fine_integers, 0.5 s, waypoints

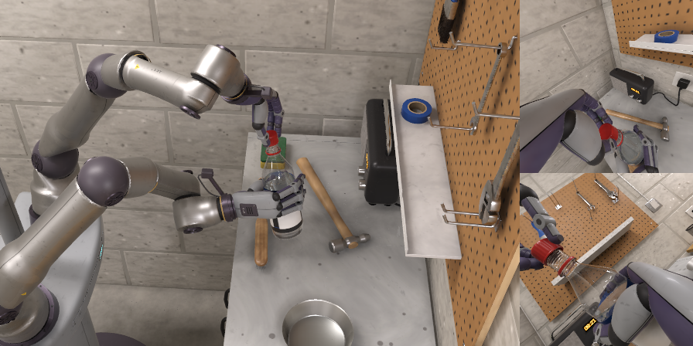R 624 113 163, 66 75 -2, 72 -63 29, 34, tips 13 17 135, 24 71 138, 5 63 137, -14 72 133. L 567 111 292, 20 -21 -96, -33 -93 14, 24, tips 16 -34 136, 25 -74 138, 5 -75 137, -14 -71 134. Camera 643 -985 1313, -6 69 -72, 100 9 0
62405,11298,16307,-16904,-10857,-18922,3390,1301,1686,13534,2425,7124,13790,550,6329,13732,-1366,7177,13267,56705,11065,29185,29011,-4761,3519,2447,1620,-3377,13569,2454,-7418,13753,550,-7529,13716,-1357,-7114,13409

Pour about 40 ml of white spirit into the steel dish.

62414,11286,16402,-17012,-10901,-18832,1849,1794,3952,13297,2326,5621,13420,550,5850,13527,-1374,7159,13266,56763,11037,29005,29004,-4767,3492,951,2446,-8155,10874,2154,-4127,12353,550,-5627,12912,-1384,-7106,13412
